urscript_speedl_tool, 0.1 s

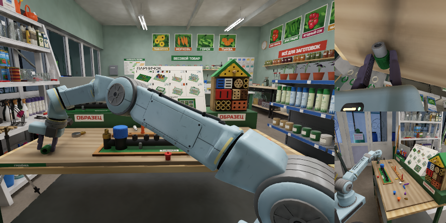R -437 257 632, -28 96 -2, 94 27 21, 33. Base. Camera 288, 0 18 98, 100 0 0

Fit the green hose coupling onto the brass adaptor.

speedl(in_tool([0.000, 0.000, 0.000, 0.00, 0.00, 0.00]), a=5)
rq_move(194)
set_base([0.000, 0.000, 0.00])
